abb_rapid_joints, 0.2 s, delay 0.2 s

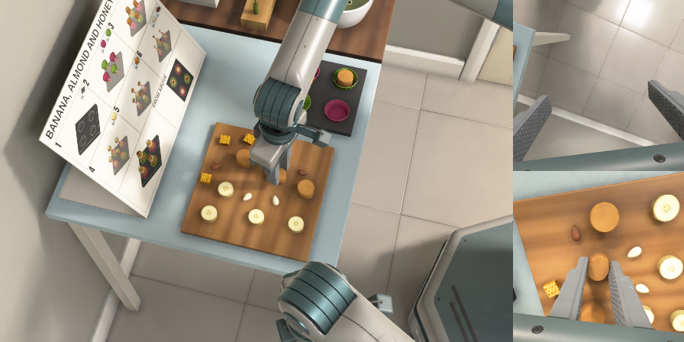R joints 101 49 -114 100 -85 74 -83, 613 -319 43, 0 0 -100, 74 67 0, 28. L joints 107 18 -92 73 104 -98 56, 688 78 260, 0 0 -100, 0 100 0, 128. Torso joints 595. Base. Camera 802 283 1307, -10 -44 -89, -96 27 -2
T_ROB_R: MoveAbsJ [101.2,48.7,-113.7,99.9,-85.2,73.7,-83.0], vmax, fine, tool0;
T_ROB_R: g_MoveTo 28.3;
T_ROB_L: MoveAbsJ [106.5,17.5,-91.6,72.9,104.0,-97.7,56.2], vmax, fine, tool0;
T_ROB_L: g_MoveTo 128.0;
Set_torso [595.2];
Set_base [0.0,0.0,0.0];

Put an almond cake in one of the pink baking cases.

T_ROB_R: MoveAbsJ [105.3,54.0,-112.7,103.1,-83.5,78.0,-85.3], vmax, fine, tool0;
T_ROB_R: g_MoveTo 27.3;
T_ROB_L: MoveAbsJ [106.5,17.5,-91.6,73.0,104.0,-97.8,56.3], vmax, fine, tool0;
